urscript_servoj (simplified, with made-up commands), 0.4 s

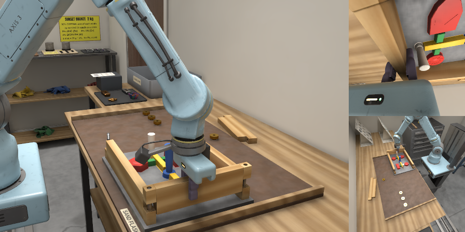R joints 39 36 4 111 -11 38 -45, 450 -277 75, 2 2 -100, 0 100 2, 19. Torso joints 517. Base. Camera 162 -840 445, 39 86 -32, 91 -41 1
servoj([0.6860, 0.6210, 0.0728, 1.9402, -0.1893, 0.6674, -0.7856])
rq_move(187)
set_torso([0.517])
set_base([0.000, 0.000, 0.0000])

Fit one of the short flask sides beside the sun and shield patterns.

servoj([0.6608, 0.6567, 0.0511, 1.9475, -0.1931, 0.6184, -0.7513])
rq_move(255)
set_base([0.000, 0.000, 0.0002])
